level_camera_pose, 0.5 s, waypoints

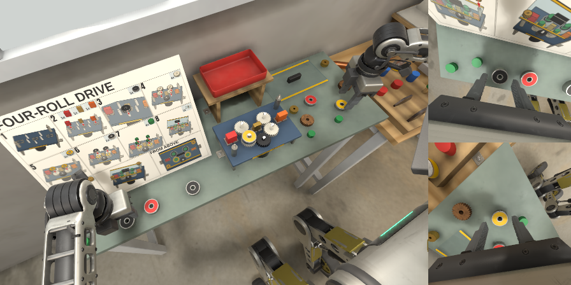R 391 580 451, 0 100 0, 2 0 -100, 52. L -258 581 91, 0 100 0, 91 0 41, 53. Camera 624, -4 89 46, 100 4 0
R598645363500600500502500400052 L436645273500600500591500541053

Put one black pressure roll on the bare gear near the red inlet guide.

R598652362500600500502500400052
